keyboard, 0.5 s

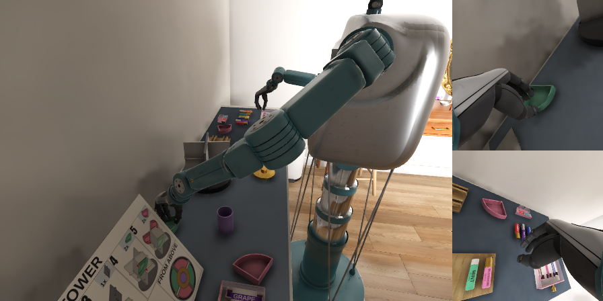R 201 515 1411, 4 100 -5, -69 7 72, 15, tips 15 32 125, 24 62 126, 6 62 126. L -190 594 600, 0 100 0, 88 0 -48, 22, tips 15 -28 124, 24 -65 126, 7 -66 125. Base. Camera 1465, -1 49 87, 100 2 0

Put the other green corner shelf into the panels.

R> x1 L> f43 s1 x6 index 0 2 0 middle 0 1 0
